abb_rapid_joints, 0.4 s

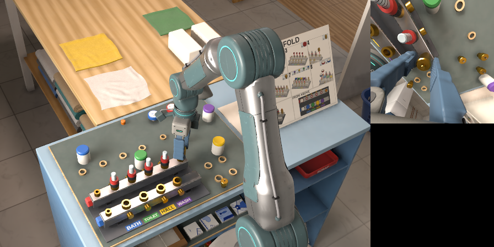R joints 6 23 119 0 38 129, 483 -49 98, -1 0 -100, 71 -71 -1, 36. Torso joints 214. Base. Camera -330 502 1172, 59 -40 -70, -52 -85 5
MoveAbsJ [6.1,22.7,119.3,-0.3,38.3,129.2], vmax, fine, tool0;
g_MoveTo 35.7;
Set_torso [213.5];
Set_base [0.0,0.0,0.0];

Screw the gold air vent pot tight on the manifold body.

MoveAbsJ [5.1,23.1,118.8,0.6,38.3,93.9], vmax, fine, tool0;
Set_base [0.2,0.2,0.0];
